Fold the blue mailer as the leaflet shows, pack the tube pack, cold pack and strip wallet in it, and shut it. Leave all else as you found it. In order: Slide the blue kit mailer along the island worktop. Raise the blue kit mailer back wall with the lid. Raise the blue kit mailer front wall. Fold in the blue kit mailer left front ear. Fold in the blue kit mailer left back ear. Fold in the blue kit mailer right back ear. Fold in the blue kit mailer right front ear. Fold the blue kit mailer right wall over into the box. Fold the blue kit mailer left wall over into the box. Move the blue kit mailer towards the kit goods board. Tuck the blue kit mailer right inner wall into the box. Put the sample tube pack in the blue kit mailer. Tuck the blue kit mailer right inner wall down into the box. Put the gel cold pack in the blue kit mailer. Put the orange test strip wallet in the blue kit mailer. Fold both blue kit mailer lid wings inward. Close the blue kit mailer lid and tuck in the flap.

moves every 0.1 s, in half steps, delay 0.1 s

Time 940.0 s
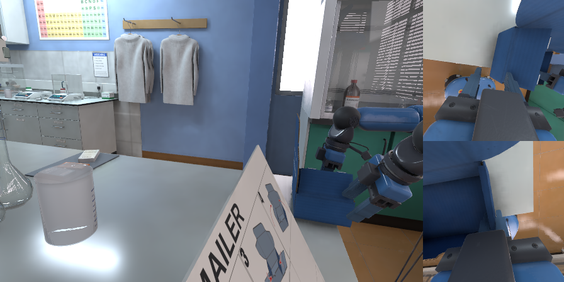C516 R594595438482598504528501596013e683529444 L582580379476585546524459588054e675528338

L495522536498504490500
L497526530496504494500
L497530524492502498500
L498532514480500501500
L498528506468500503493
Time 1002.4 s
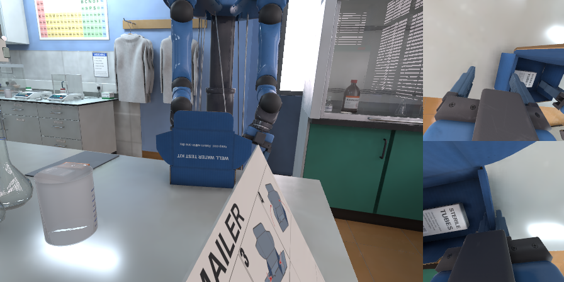C516 R471595464493598484401494509014e467525551 L533585450468591476405469508080e565520541

R498506494503498522500
R496506494503498528500
R496506496503498530500
R496508496503498528491
R496510496503498522491
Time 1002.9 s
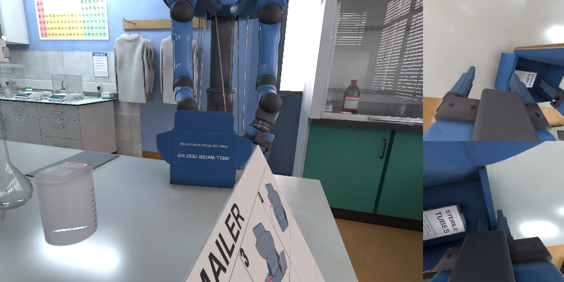C516 R470595464481597485402482509019e469525550 L533585450468591475405469507080e566520541

R498508496503498516490
R500508496502498508490
R502508496500498500490
R504508496500500488500
R506508496499500478500
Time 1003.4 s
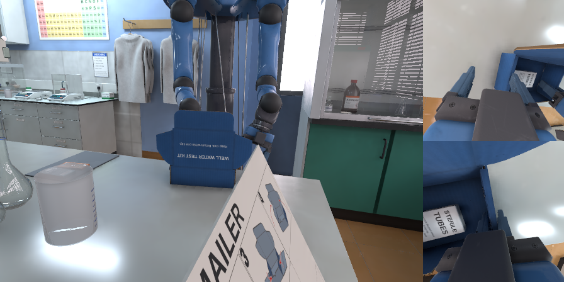C516 R470595464482597485402483509019e469525550 L533585449468591476405468507080e566520541

R508506496499498478491
R506504494499498482492
R504504494500500490493
R502504494500500498493
hold
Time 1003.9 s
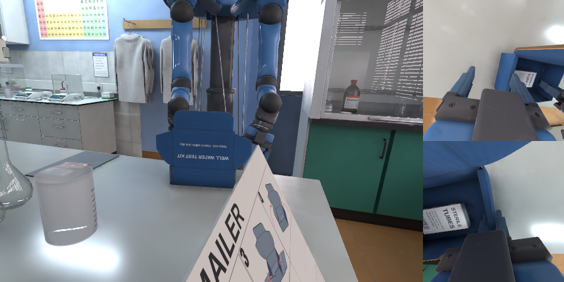C516 R471595464499598483400500509014e466526552 L533585449467591476405468507080e566520541

hold
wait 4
R500504496502500500521
hold
hold
hold
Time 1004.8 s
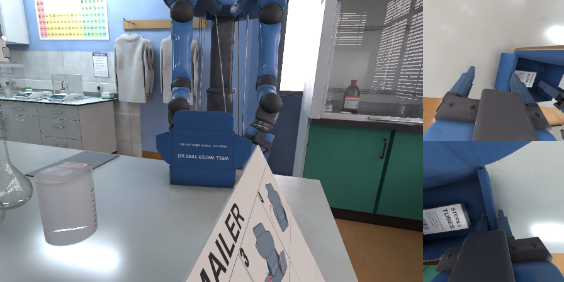C516 R472596464498599483400500509034e467526552 L533585449467591476406468508081e566520541

R500504494
hold
R500494494
R500480494
R498462494
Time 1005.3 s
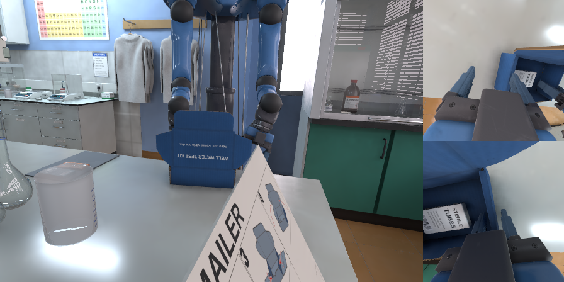C516 R472594463498599483400500509034e467525551 L533585449467591476406468508080e566520541

R498440494
R494436492500500504500
R482452489502500512500
R476478487503500516500
R480500489503500516500
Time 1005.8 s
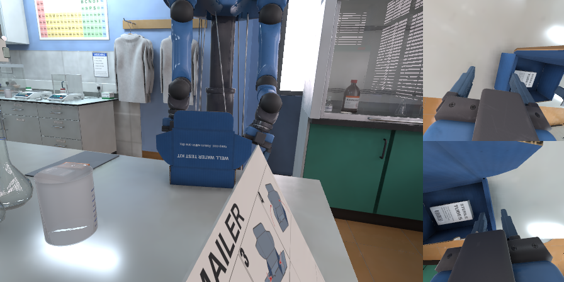C516 R468579462491598484401493509034e467525551 L533585449467591476405468508080e565520541

R486514492502500510500
R494518492
R498516494500500502500
R498514494
R498518496
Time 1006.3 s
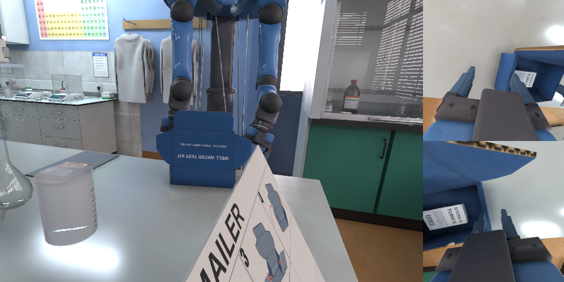C516 R467581462486598484401488509034e467525550 L533585449467591475405468507080e565520541

R498520496
R498522496
hold
hold
hold
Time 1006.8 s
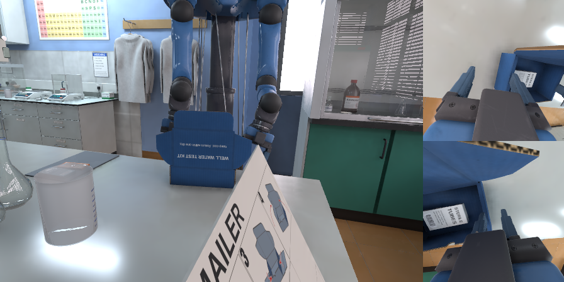C516 R467581462487598484401488509034e467525550 L533585449468591475405468507080e565520541

R496502496
R496484496502500502538 L500530502
R492462492 L502516502
R484448493502494500500 L502498502502500490460
R452450492504478500500 L504474504500502490460
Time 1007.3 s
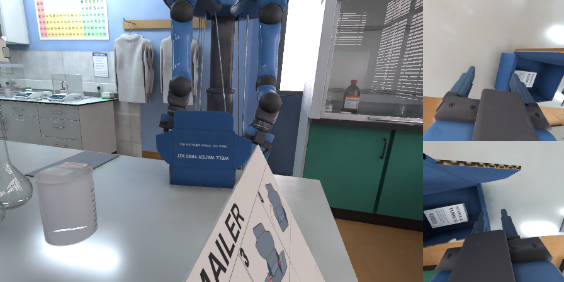C516 R466575461486598485401488508034e467525550 L533585449468592476405469507080e565520541

R418456489506464500500 L504446506496506490460
R396458488506456500500 L506430514490522486500
R385458486508452500500 L507428522483540483463
R381460486508450502500 L507428526481550479500
R381460484508448502500 L507428526481552477500
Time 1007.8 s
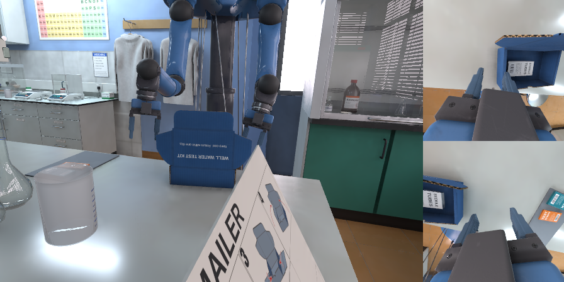C516 R440563458493599487405489470072e459523544 L535569453475593473406483530037e565522546

R383462484510448502500 L507428526481554477500
R383460484510450502500 L509428526479554477500
R381460486508450502500 L507428528479554477500
R381458486508448500500 L507426530479554477500
R383458486508448500500 L507426528479554477500
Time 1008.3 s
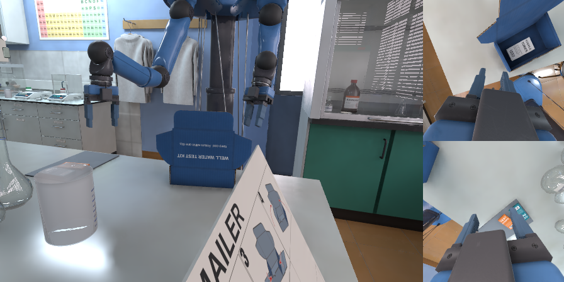C516 R404551454498600494434494425072e440510528 L537546461480591465436515575036e566525553

R383458486508450502500 L507432526481552479500
R387460486506452502500 L507444520485542482500
R399464485506456502500 L504462514490528486500
R430480490504468502500 L502480508494516492500
R460496493502482502500
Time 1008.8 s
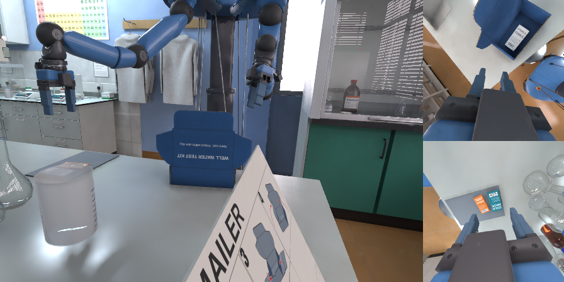C516 R376542451500600500471500404072e422490517 L539533466481589459468533589036e566525554

R484502497
hold
hold
hold
hold
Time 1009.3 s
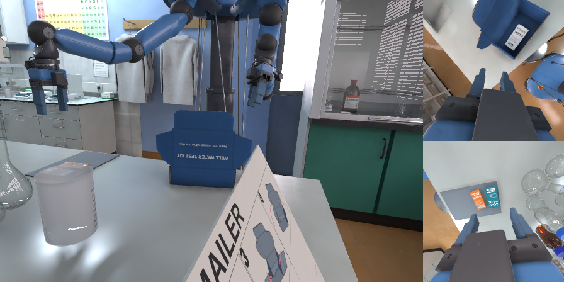C516 R374542451499600500473500404072e420488516 L539533466481589459468533589036e566525554

hold
R500504500 L500502500
R500510500e500512500 L500510500e500510500
R500522502e500526500 L500522500e500524498
R502534502e500538500 L500534500e500536498
R500542500e500540500 L500542500e500540502
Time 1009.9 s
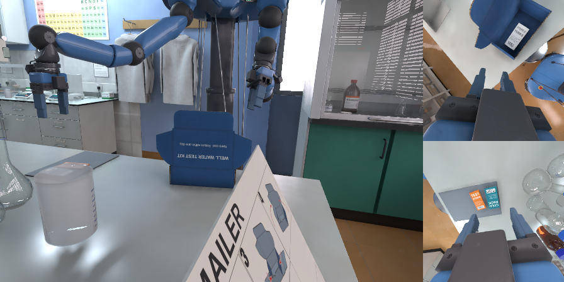C516 R374546451499600500473500404072e421491516 L539537466481589459468533589036e566528554

R500552498e500540500 L500552500e502542506
R500548500e500540500 L500548500e502542504
R500540502e500540500 L502540502e500540500
R500536500e500538500 L502538502e500540500
R500538500e500540500 L500540502e500540500
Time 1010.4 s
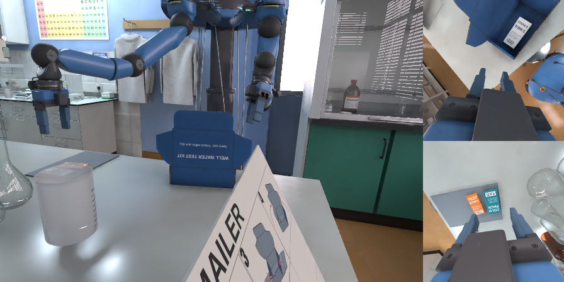C516 R374560451499600500473500404072e421504516 L539550466481589459468533589036e566541555

R500540500e500542500 L500542500e500542500
R500542500e500542500 L500542500e500542500
R500542500e500542500 L500540500e500542500
R500540500e500542500 L500540500e500542500
R500540502e500542500 L500542500e500542500
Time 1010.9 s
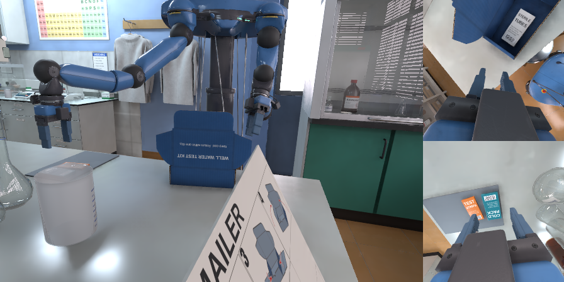C516 R374570450499600500473500404072e421513516 L539561466481589459468533589036e566551555

R500540502e500542500 L500542502e500542500
R500540500e500542500 L500540502e500542500
R502540500e500542500 L500540500e500542498
R502540500e500542500 L500540500e500540498
R500534500e500540500 L500534500e500540496
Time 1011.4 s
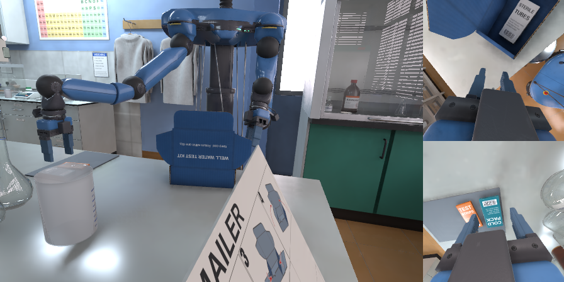C516 R374583451499600500473500404072e421527516 L539574466481589459468533589036e566565555

R500524500e500534500 L500522500e500534492
R500510500e500518500 L500510500e500518494
hold
hold
hold
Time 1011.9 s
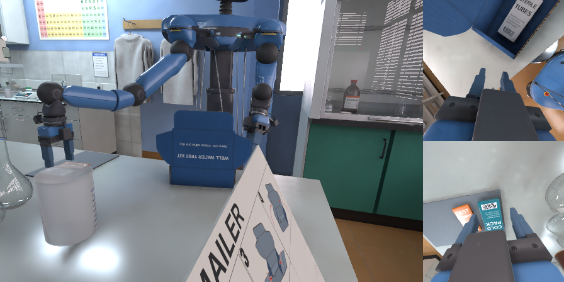C516 R374586450499600500473500404072e421532516 L539577466481589459468533589036e566569554

hold
R492504508
R484508515
R484518515
R488530510500500498500
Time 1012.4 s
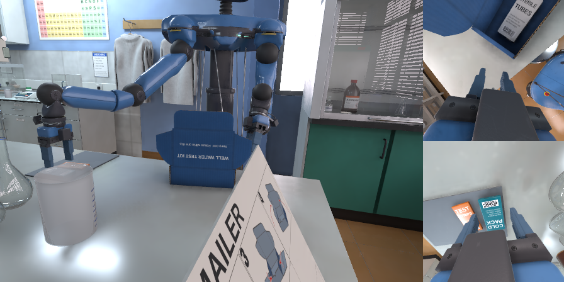C516 R372588453499600500473500404072e420532517 L539577466481589459468533589036e566569554

R494536506
R498536502
R500532500
R500524500
R500512500
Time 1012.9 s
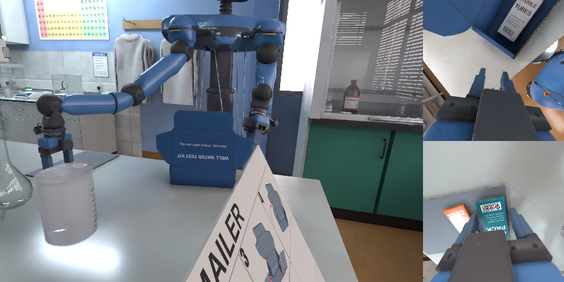C516 R371597453500600500473500404072e419532517 L539577466481589459468533589036e566569554

hold
hold
R502500500500500500477
hold
hold
hold
